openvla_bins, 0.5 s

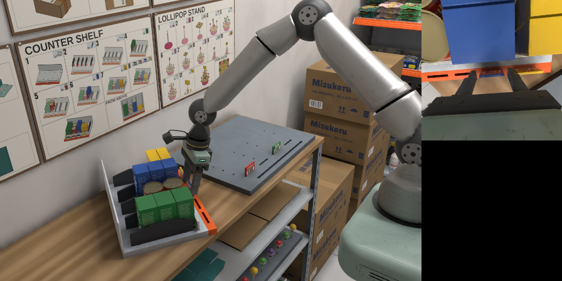R -60 127 1169, -17 91 39, -35 -42 84, 64. Base. Camera 688, -3 -89 -45

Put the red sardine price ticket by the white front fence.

132 97 115 128 128 128 149 128 128 128
